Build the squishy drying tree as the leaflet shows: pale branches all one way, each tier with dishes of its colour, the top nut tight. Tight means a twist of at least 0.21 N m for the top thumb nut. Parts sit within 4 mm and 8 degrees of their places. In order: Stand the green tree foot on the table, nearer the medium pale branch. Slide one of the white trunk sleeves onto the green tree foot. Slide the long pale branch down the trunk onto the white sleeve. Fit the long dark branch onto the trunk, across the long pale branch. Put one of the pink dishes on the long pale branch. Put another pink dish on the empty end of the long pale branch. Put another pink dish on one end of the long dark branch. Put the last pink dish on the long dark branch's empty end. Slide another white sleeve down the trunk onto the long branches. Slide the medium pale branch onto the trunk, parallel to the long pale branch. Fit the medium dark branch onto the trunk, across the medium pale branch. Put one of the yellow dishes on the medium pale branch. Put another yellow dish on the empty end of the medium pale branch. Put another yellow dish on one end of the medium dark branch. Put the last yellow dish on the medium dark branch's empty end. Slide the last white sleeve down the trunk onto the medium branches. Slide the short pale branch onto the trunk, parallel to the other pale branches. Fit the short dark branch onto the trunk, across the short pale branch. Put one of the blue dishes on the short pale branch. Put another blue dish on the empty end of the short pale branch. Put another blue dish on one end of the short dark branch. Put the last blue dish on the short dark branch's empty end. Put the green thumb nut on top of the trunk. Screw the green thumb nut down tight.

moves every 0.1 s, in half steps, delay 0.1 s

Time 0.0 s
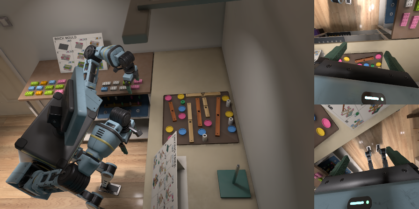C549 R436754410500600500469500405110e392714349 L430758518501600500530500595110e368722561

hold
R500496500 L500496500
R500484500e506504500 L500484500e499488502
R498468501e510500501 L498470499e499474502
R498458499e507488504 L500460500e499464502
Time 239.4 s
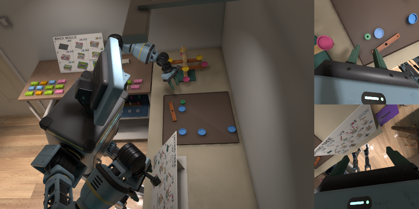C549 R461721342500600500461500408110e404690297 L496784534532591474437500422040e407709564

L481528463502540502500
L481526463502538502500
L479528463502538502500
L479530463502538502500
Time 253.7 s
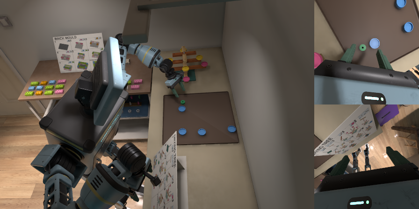C549 R461721342500600500461500408110e404690297 L504791523538587469436500423062e418710565

L501534455498512500500
L500524469500508500500
L501512484
L499504494500502500500
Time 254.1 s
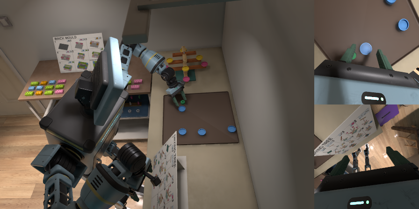C549 R461721342500600500461500408110e404690297 L504799512534587464428500430062e427713565

L500502498
hold
L500500500
hold
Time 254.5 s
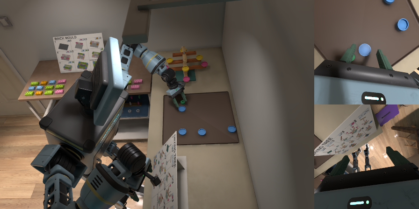C549 R461721342500600500461500408110e404690297 L504799511534587464428500431062e428713565

hold
L498514500
L498530500
L498548498e523514498
L500556500500500498500e527520497
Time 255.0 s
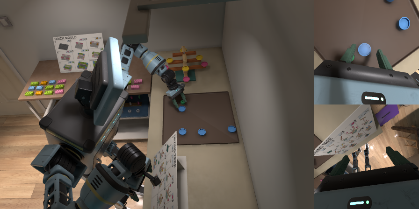C549 R461721342500600500461500408110e404690297 L504802511534587464428500431062e429714565

L500548500
L498534500
L498520500
hold
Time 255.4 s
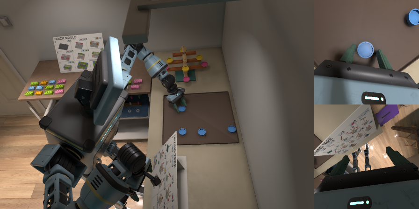C549 R461721342500600500461500408110e404690297 L504813511535586464428500431062e435717564

L500502502
L500500500500500500477
L500500500
hold
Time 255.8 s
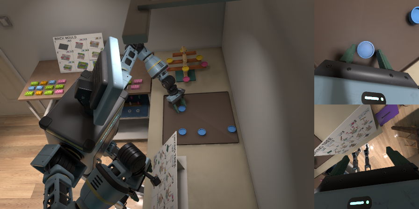C549 R461721342500600500461500408110e404690297 L504814511535587464428500431055e435717564

hold
hold
hold
L500486500
L502468502
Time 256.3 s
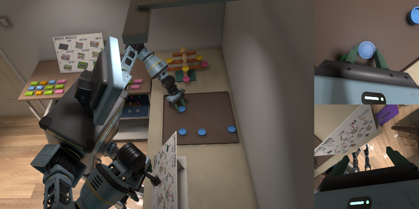C549 R461721342500600500461500408110e404690297 L504813511535587464428500431047e435717564

L501444515500494500500
L502424531500486500500
L503418554500476500500e430474504
L504420572500470500500e424478501
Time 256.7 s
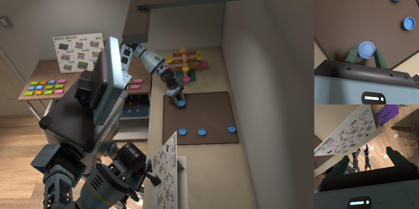C549 R461721342500600500461500408110e404690297 L504800516537587467433501426047e427713565

L502424582500466500500e427478497
L503428588500466500500e436478495
L502432592500466500500e444482493
L499434594500468500500e451486492
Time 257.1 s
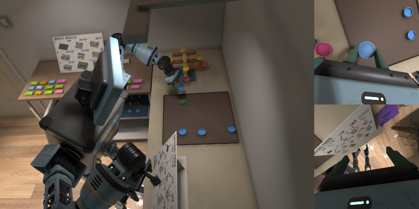C549 R461721342500600500461500408110e404690297 L504783534544586477453500412047e412708564

L499436594500468500500
L499438596500470500500
L497440597502470500500
L497440595502472500500e483490494
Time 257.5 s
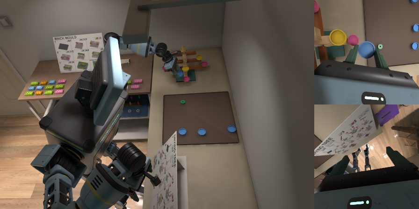C549 R461721342500600500461500408110e404690297 L504769555549586487475500403047e402705563

L498446589500474500500e493496496
L500454580500478500500e500496498
L501464564502484500500
L502472549502490500500
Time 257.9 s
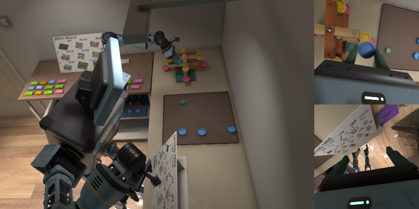C549 R461721342500600500461500408110e404690297 L503758573550587496493500400047e400703562

L502484531500494500500
L502492519500496500500
hold
hold
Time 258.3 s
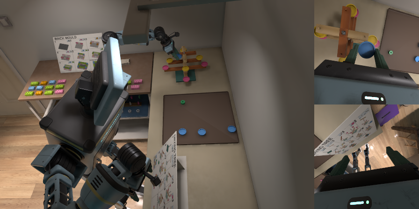C549 R461721342500600500461500408110e404690297 L503755580550587498497500400047e401702562

hold
L500500500
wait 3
L514500503
L527500506
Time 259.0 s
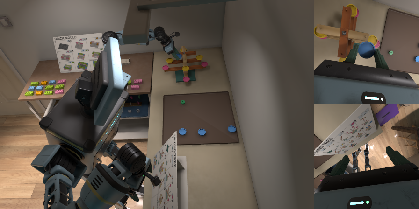C549 R461721342500600500461500408110e404690297 L503755580550587499497500400047e401702562

L541502508
L549502508
L540506506
L525512505
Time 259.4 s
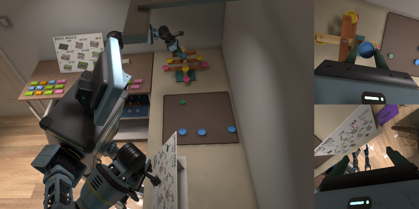C549 R461721342500600500461500408110e404690297 L512755581550587498497499400047e410703563

L512514502
L502514500
L498512500
L500512502
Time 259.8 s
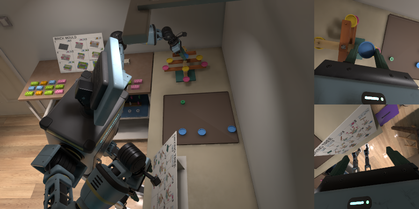C549 R461721342500600500461500408110e404690297 L515758582550587498497500400047e413704564

L500514502
L500514500
hold
hold
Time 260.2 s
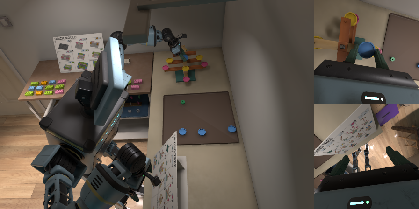C549 R461721342500600500461500408110e404690297 L515761582550587498497500400047e413705564

L500502500
hold
L500502500500500500515
hold
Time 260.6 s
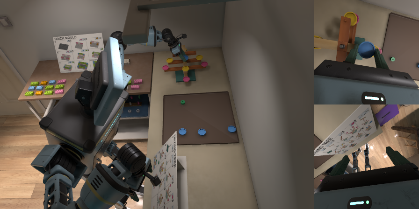C549 R461721342500600500461500408110e404690297 L515761582550587498497500400047e413705564

hold
hold
hold
hold
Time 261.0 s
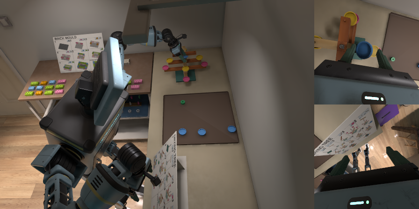C549 R461721342500600500461500408110e404690297 L515761582550587498497500400062e413705564

hold
L500500500500500500504
hold
L500498500
